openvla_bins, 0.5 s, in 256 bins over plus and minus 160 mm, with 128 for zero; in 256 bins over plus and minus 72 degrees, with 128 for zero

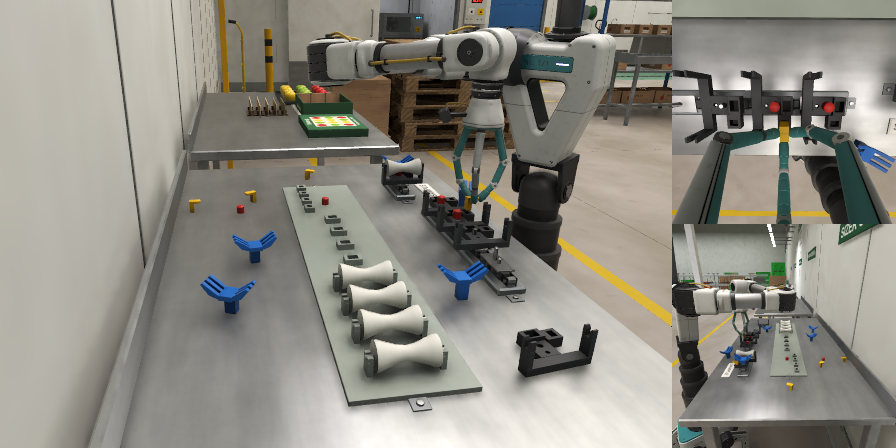R 288 -57 1123, -1 93 36, 33 -34 88, 12, tips 0 -12 199, 12 7 199, -10 6 199. Base. Camera 438, 2 -93 -37

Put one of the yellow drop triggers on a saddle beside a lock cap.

128 134 130 128 128 128 0 128 128 128 128 128 128 128 128 128 128 128 128
